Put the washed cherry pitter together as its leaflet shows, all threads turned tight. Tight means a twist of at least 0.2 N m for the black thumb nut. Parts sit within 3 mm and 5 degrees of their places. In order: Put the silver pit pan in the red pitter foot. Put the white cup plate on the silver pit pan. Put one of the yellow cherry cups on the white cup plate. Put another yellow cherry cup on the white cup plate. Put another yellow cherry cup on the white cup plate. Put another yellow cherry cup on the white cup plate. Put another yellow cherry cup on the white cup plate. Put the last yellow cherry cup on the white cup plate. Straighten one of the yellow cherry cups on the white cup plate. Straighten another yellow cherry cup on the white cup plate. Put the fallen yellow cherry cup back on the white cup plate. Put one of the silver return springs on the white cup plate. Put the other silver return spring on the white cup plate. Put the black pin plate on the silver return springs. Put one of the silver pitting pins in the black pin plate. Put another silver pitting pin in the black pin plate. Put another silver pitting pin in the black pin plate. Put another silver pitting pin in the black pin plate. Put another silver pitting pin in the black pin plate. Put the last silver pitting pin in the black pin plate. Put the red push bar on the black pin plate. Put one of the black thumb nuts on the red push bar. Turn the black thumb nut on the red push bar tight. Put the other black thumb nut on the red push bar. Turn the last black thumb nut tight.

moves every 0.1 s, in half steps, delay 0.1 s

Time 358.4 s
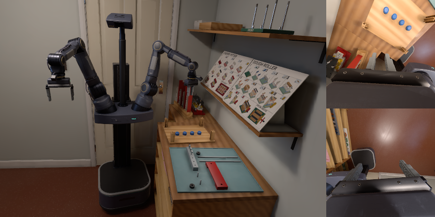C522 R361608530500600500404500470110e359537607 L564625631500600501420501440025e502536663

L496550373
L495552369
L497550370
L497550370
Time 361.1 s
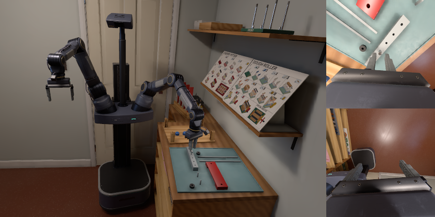C522 R361608530500600500404500470110e358537607 L561674523500600500420500440025e529581586

L501510504
L500522506
L500528506
L499524504500500500483
L499518503
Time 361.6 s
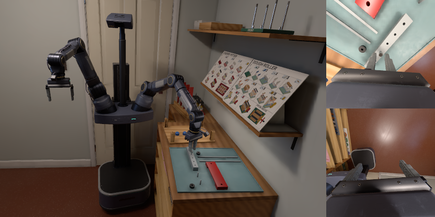C522 R361608530500600500404500470110e358537607 L561678524500600500420500440025e530582586

hold
L501500502
hold
hold
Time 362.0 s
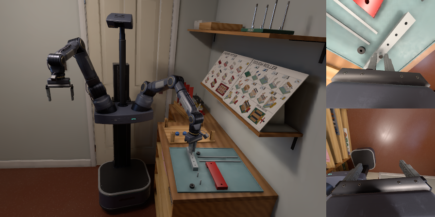C522 R361608530500600500404500470110e358537607 L561680524500600500420500440012e530584585

hold
L499500503500500500495
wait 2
L499480503
L499458503
L501420504
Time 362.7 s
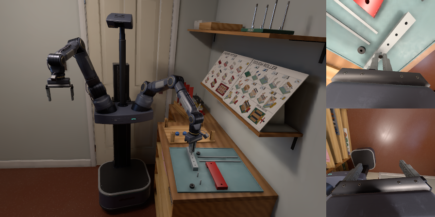C522 R361608530500600500404500470110e358537607 L561678524500600500420500440012e529581586

L499396511
L502390531
L502402558
L506418589
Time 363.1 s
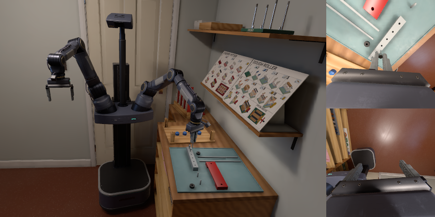C522 R361608530500600500404500470110e358537607 L561658528500600500420500440012e528568595

L505432612
L508444626
L506450628
L507450630
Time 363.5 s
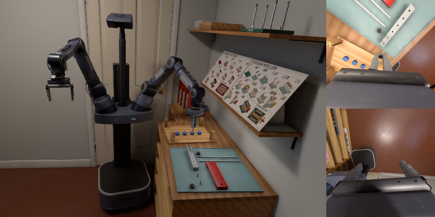C522 R361608530500600500404500470110e358537607 L562645548501600500420500440012e526554610

L507448630
L507448630
L508448634
L507450630
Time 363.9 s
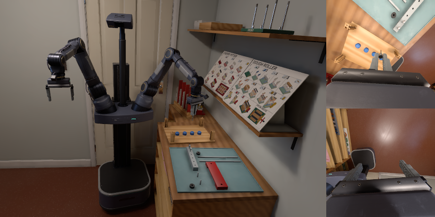C522 R361608530500600500404500470110e358537607 L564633578500600499420500440012e519541637

L508448632
L506450628
L507448630
L507448630
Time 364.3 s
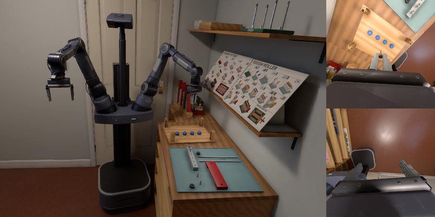C522 R361608530500600500404500470110e359537607 L566624602500600500420500440012e512537652

L508448632
L508448632
L508448632
L507448630
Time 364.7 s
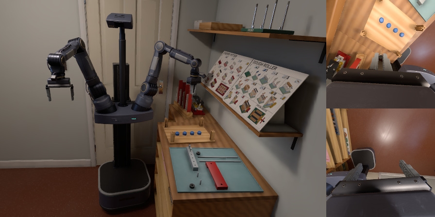C522 R361608530500600500404500470110e359537607 L568612633500600499420500440012e498536667

L508450628
L510450632
L512454633
L518466631
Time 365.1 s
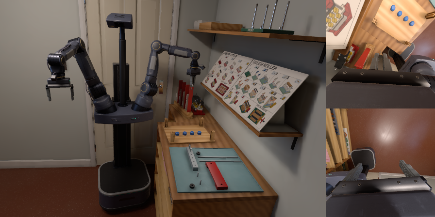C522 R361608530500600500404500470110e359537607 L570601660500600499420500440012e492536671

L526480630
L536498627e571498434
L541512619
L546522609e654538392
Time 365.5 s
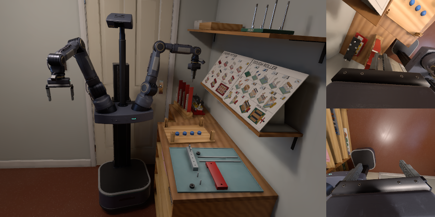C522 R361608530500600500404500470110e359537607 L574598684500600499420499440012e500535664

L552528601e660566430
L552538601e643584493
L553550609
L550562614
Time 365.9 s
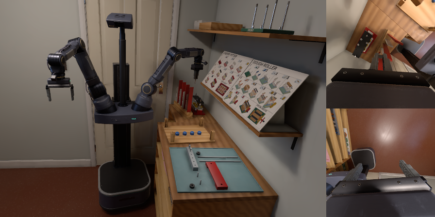C522 R361608530500600500404500470110e359537607 L585604705500600500420499440012e531547650

L543574610
L534580590
L523580562
L514576535
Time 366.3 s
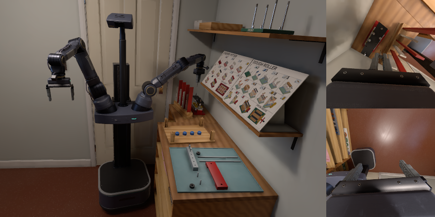C522 R361608530500600500404500470110e359537607 L594619728499600499420499440012e547567666

L508574516502500499500
L503572508
L500572500e518524490
L500566500e518524490
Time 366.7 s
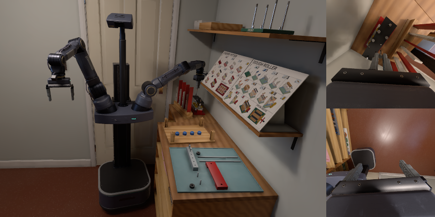C522 R361608530500600500404500470110e359537607 L596636733500600500420500440012e552575669

L499556498
L498536501
L497520499
hold
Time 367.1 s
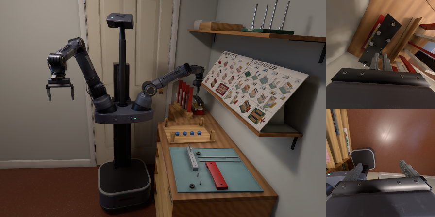C522 R361608530500600500404500470110e359537607 L596647733500600500420500440012e554578668

hold
L498498501
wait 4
L497498499
L495498497
hold
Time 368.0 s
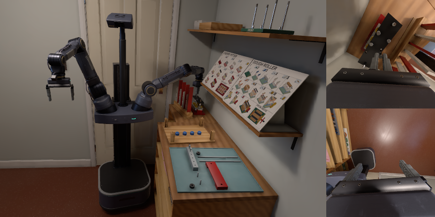C522 R361608530500600500404500470110e359537607 L596647733500600500420500440012e554578668

hold
hold
L498502501
L498506501501500497500
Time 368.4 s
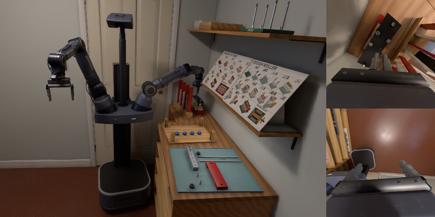C522 R361608530500600500404500470110e359537607 L596648733500600500420500440012e554578667

L498508501
L498508501
hold
hold
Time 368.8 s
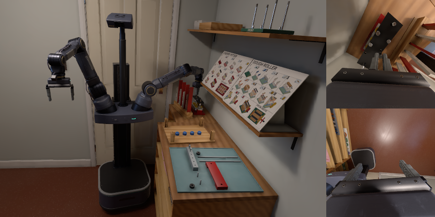C522 R361608530500600500404500470110e359537607 L596650733501600501420501440012e554578667

hold
L497504499500500500509
L497510499
L500520500
L500524500
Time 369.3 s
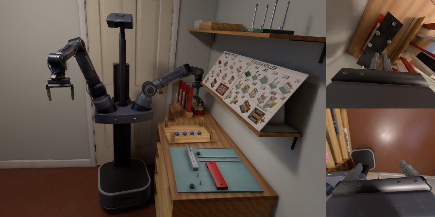C522 R361608530500600500404500470110e359537607 L596651733501600501420501440012e555579667

L498528501
L498528501500500500509
L498522501500500500509
L498514501
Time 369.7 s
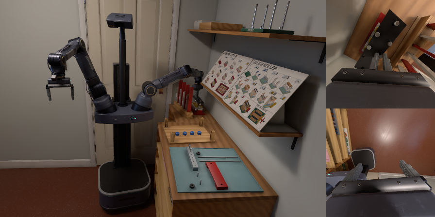C522 R361608530500600500404500470110e359537607 L596657733500600500420501440012e556581668

hold
L497500499500500500509
hold
hold
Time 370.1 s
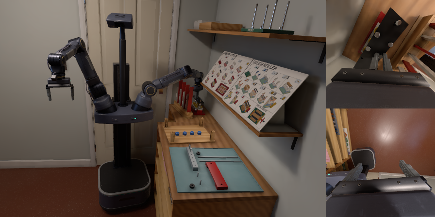C522 R361608530500600500404500470110e359537607 L596659733501600501420501440013e556581668

L498498501500500500510
L498498501500500500508
L498496501
L498480501
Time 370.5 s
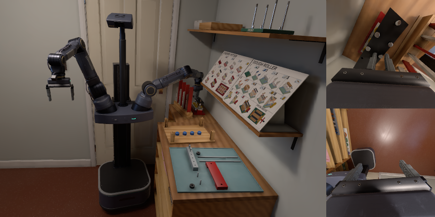C522 R361608530500600500404500470110e359537607 L596659733500600501420501440023e556581668

L498456501
L497418499
L496388493499500498504e480460492
L487374475
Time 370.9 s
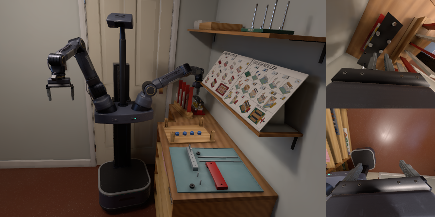C522 R361608530500600500404500470110e359537607 L596647732501600501420501440021e554577667

L482372453
L472388427
L463408407499500503500
L457424388
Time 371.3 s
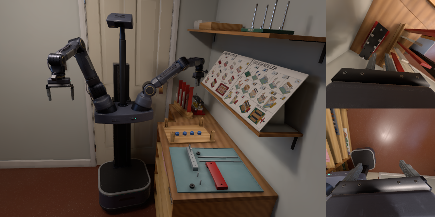C522 R361608530500600500404500470110e359537607 L591620718501600500420501440025e543559655

L450442382
L447464376e356400486
L443480371e329410544
L443496371e337442585
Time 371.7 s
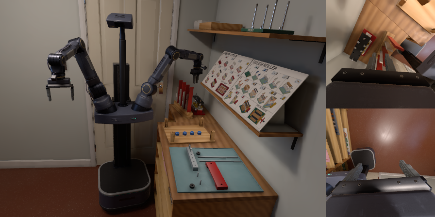C522 R361608530500600500404500470110e359537607 L580611692501600500420501440025e514538653

L445508371
L450516367
L458522366
L469530367
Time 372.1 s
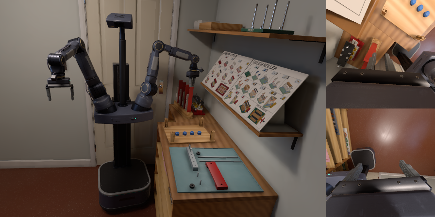C522 R361608530500600500404500470110e359537607 L570613669501600501420501440025e495535666

L476536365
L484542368
L488548367
L492552368
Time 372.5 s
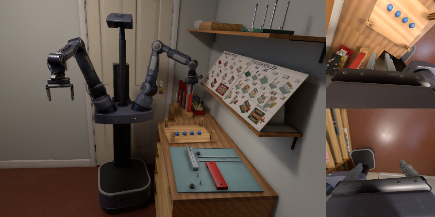C522 R361608530500600500404500470110e359537607 L565621641501600501420501440025e496535667

L493552370
L494552367
L493552370
L495552369
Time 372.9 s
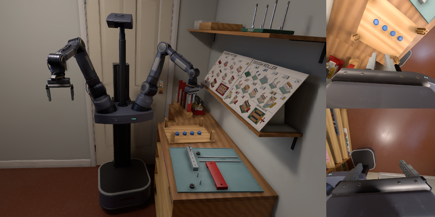C522 R361608530500600500404500470110e359537607 L564634609500600501420501440025e511537653

L494550373
L494548372
L494550372
L495550371
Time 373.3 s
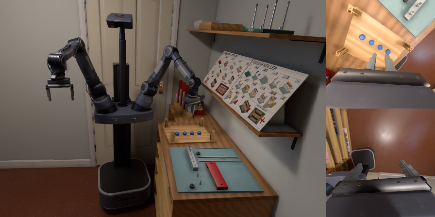C522 R361608530500600500404500470110e359537607 L562645582500600501420501440025e522543634

L496550373
L493550370
L494550372
L495550375
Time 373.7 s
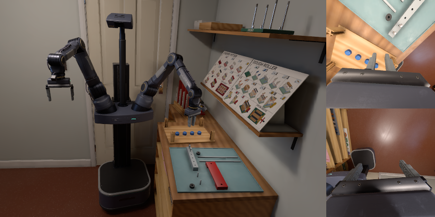C522 R361608530500600500404500470110e358537607 L560656555500600501420501440025e528555612

L497550381
L498554406
L499560433
L501558464
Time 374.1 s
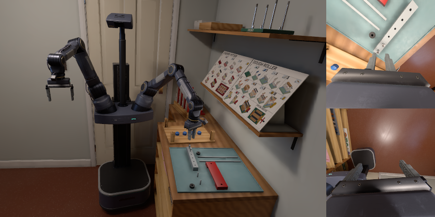C522 R361608530500600500404500470110e358537607 L559668534500600501420501440025e530570595

L502544487
L502524499
L501508502498500501500
hold
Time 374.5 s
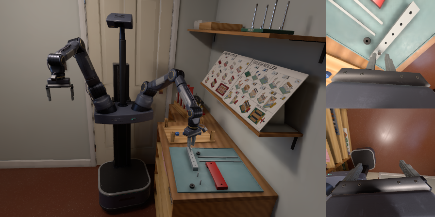C522 R361608530500600500404500470110e358537607 L559674532500600501420501440025e530574592

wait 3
L501498504
L502498506
hold
hold
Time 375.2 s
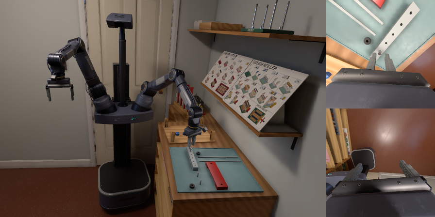C522 R361608530500600500404500470110e358537607 L560674532500600500420500440025e531574592

hold
L499510504
L499522504
L502528506
L501524504500500500483
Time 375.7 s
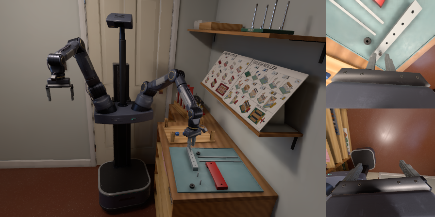C522 R361608530500600500404500470110e358537607 L560677533500600500420500440025e531575592

L501516502
L498508501
hold
hold
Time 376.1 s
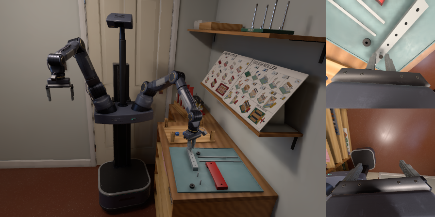C522 R361608530500600500404500470110e358537607 L560681533500600500420500440018e532577591

hold
hold
L501498502499500498495
hold
hold
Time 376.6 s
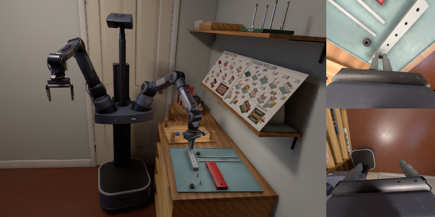C522 R361608530500600500404500470110e358537607 L560681533501600500420501440012e531577591

hold
L499480503
L499456503
L499420504
L500396513
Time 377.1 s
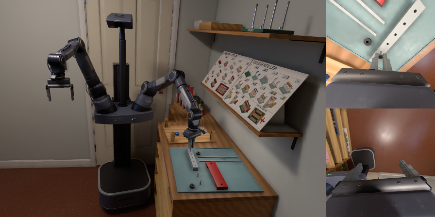C522 R361608530500600500404500470110e358537607 L560674533501600500420501440012e530572593

L501392534501500502500
L502404558
L506420589
L508434613
